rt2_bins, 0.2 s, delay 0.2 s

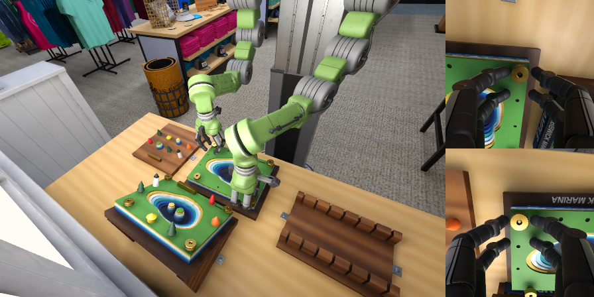R 455 -151 65, 0 0 -100, -11 99 0, 29, tips 19 -22 147, 18 22 147, -18 22 147, -18 -22 147. L 588 74 65, 0 0 -100, 99 12 0, 28, tips 19 23 147, 18 -22 146, -18 -21 146, -18 21 146. Base. Camera 873 235 622, -55 -44 -71, -54 83 -10

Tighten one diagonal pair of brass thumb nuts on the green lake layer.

0 124 131 128 128 128 204 197 128 128 128 128 128 128 128 128 128 128 128 128 132 132 128 128 128 211 196 128 128 128 128 128 128 128 128 128 128 128 128 128 128 128
